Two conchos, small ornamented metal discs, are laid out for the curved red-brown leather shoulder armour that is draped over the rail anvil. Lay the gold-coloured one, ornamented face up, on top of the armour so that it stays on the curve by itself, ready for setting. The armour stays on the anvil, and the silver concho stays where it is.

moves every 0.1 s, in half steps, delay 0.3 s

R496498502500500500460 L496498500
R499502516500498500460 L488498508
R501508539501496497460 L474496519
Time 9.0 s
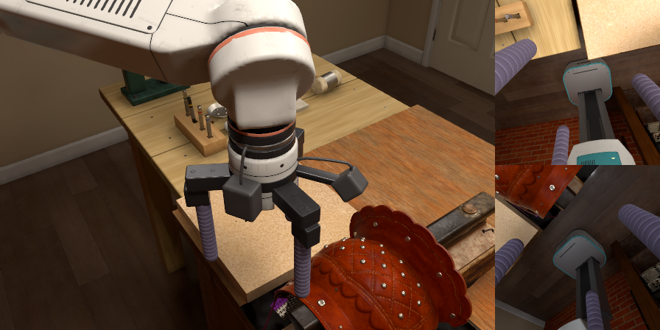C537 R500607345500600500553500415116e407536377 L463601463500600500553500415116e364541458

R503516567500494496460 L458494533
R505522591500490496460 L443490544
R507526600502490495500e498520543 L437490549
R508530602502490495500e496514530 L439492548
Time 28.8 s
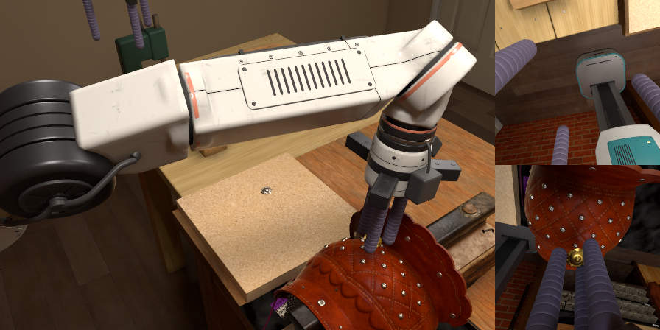C537 R537624364487599492599513503024e449562341 L432597488500600500553500415116e334529470

R501530502
R502534504
R499530503e510514498
R496520502e506510495
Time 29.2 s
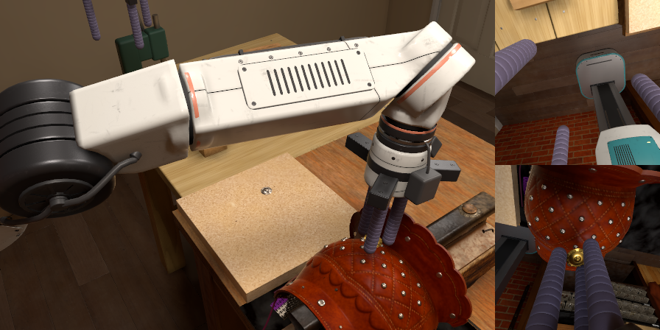C537 R537625364487599492599513503024e450563341 L432597488500600500553500415116e334529470

R496508502e503510501
hold
R496498500499500498500
hold
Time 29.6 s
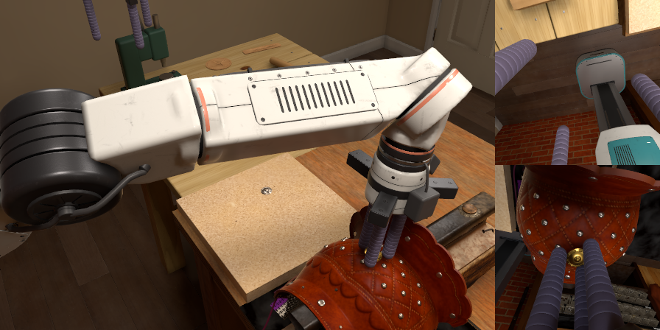C537 R538632365487599492599513503024e451564340 L432597488500600500553500415116e334529470

hold
R496496502
hold
R496496502500500500516
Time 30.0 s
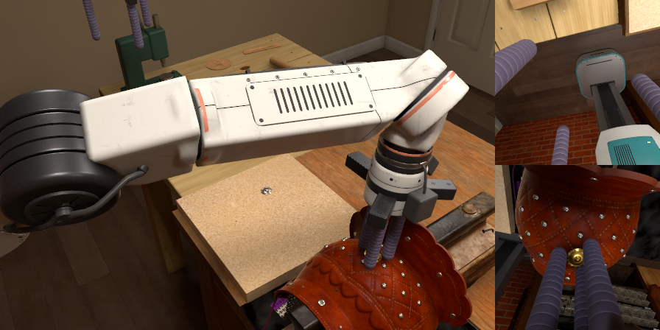C537 R538633365488599492599512503024e451564340 L432597488500600500553500415116e334529470

hold
R496498500
hold
R496492500500500500510
R496480502
R495458503500500500531
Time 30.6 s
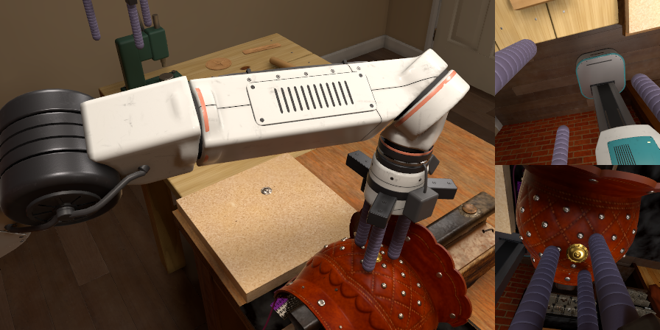C537 R538633365488599492599512503040e451564340 L432597488500600500553500415116e334529470

R490432502
R478416501500500500540
R466414498500500500536
R463428495
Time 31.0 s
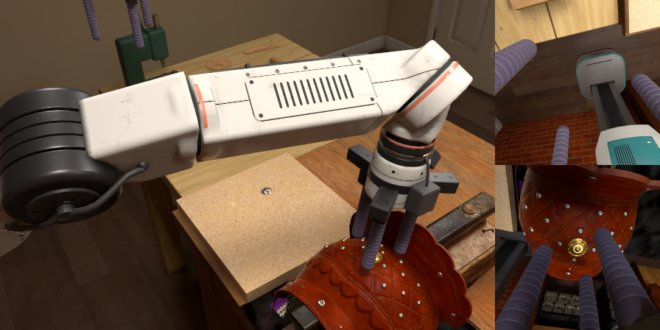C537 R538628365488599492599513503066e450564341 L432597488500600500553500415116e334529470

R467450496
R479472499
R491488500
hold
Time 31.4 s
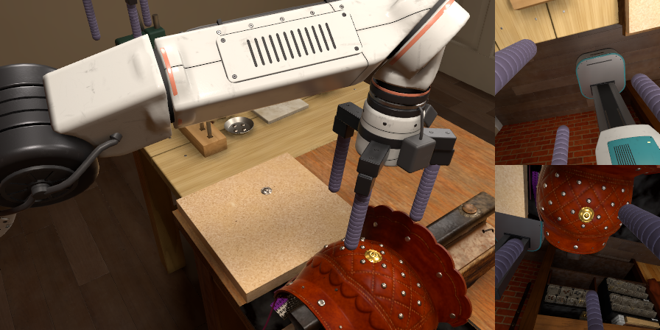C537 R533613365488599492599512503116e445557340 L432597488500600500553500415116e334529470

hold
R494498501
hold
hold
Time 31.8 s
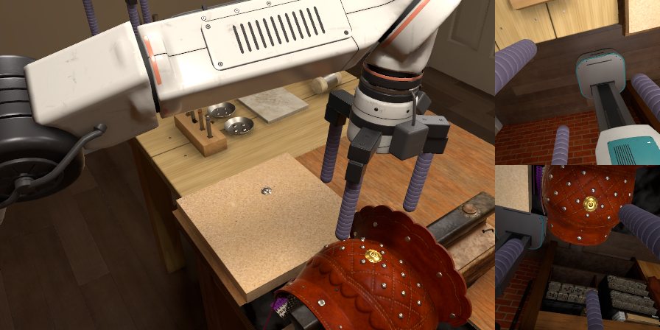C537 R530608364488599492599512503116e444555340 L432597488500600500553500415116e334529470

hold
hold
hold
hold
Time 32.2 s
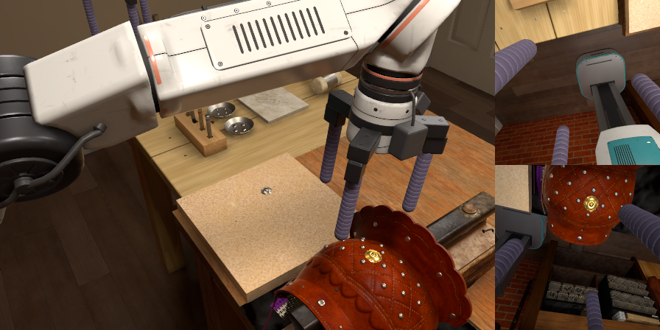C537 R530608364488599492599513503116e444555340 L432597488500600500553500415116e334529470

hold
hold
hold
hold
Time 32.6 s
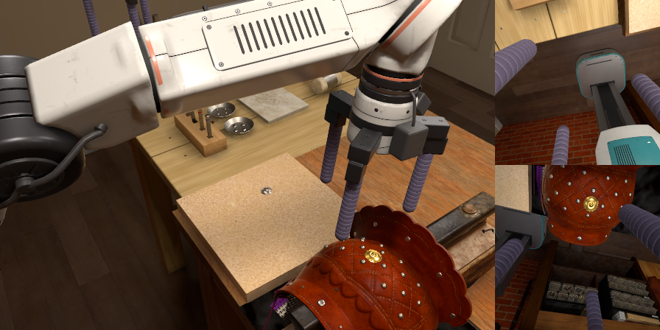C537 R530608364488599492599513503116e444555340 L432597488500600500553500415116e334529470

hold
hold
hold
hold
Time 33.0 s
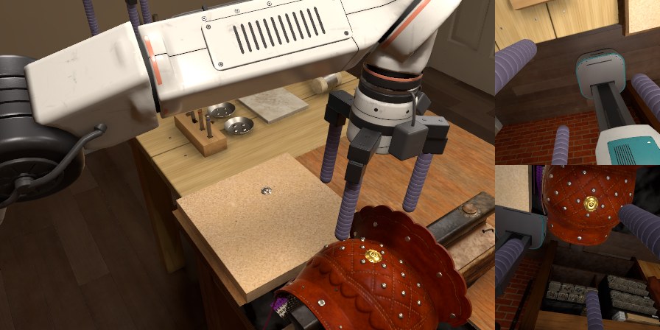C537 R530608364488599492599513503116e444555340 L432597488500600500553500415116e334529470

done
